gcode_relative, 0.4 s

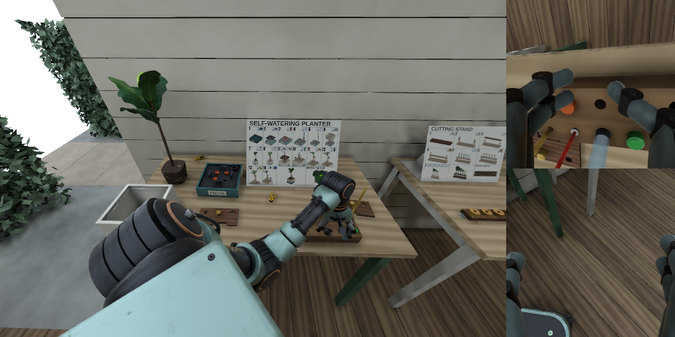R 305 -246 844, 78 7 -63, 17 -98 10, 126, tips 0 -75 146, 12 74 147, -12 74 147. L 564 182 895, 14 -21 -97, -65 72 -24, 32, tips 0 25 145, 12 -24 147, -12 -24 147. Base. Head 53 39. Camera 102 68 1498, 46 63 -63, 80 -59 0

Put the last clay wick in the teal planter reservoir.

T2 G91 G1 X32.7 Y-25.2 Z10.0 A5.7 B2.9 C2.9 S32.3
